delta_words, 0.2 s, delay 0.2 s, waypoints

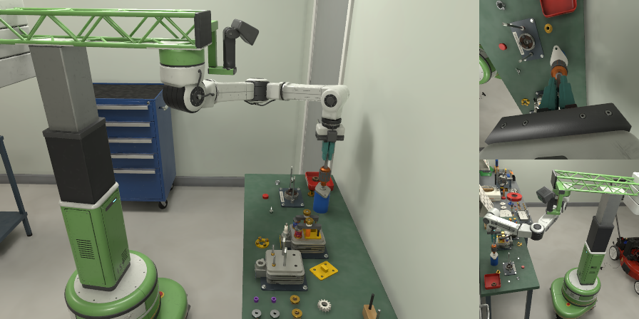R 331 567 1198, 0 100 0, 100 0 -2, 9. Base. Camera 807, 0 44 90, 100 0 0

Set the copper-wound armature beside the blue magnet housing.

R left 1 down 9 tipaway 0 close 9 B500500500
